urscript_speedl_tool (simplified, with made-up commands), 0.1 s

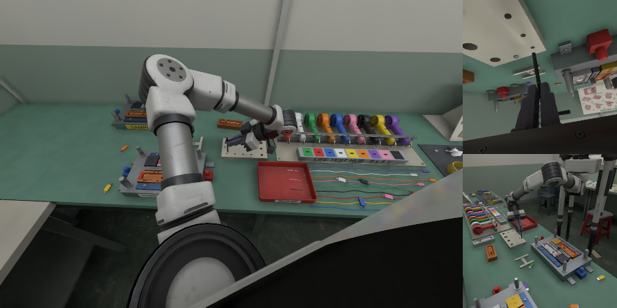R -2 495 444, -78 60 17, -21 0 -98, 5. Base. Head -22 52. Camera 592, 0 79 62, 100 0 0

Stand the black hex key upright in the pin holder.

speedl(in_tool([0.018, -0.003, 0.029, -0.01, -0.02, -0.12]), a=5)
rq_move(255)
set_base([0.000, 0.000, 0.00])
set_head([0.00, 0.00])
